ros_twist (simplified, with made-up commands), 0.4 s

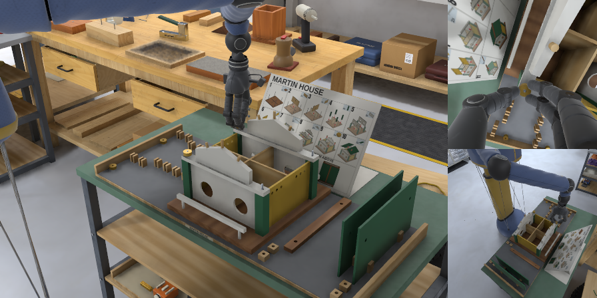R 847 -176 195, -1 0 -100, -93 -37 1, 11, tips 0 -16 174, 15 19 177, -15 17 177. Base. Camera -241 -1312 968, 58 65 -49, 73 -68 -3

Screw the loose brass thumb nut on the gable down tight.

twist: {linear: {x: 0.000, y: -0.005, z: 0.000}, angular: {x: 0.01, y: -0.01, z: -0.70}}
gripper: {position: 0.000}
thumb: {thumb_x: 0.000, thumb_y: 0.000, thumb_z: 0.000}
index: {index_x: 0.000, index_y: 0.000, index_z: 0.000}
middle: {middle_x: 0.000, middle_y: -0.002, middle_z: -0.002}
cmd_vel: {linear: {x: 0.000, y: 0.000}, angular: {z: 0.000}}
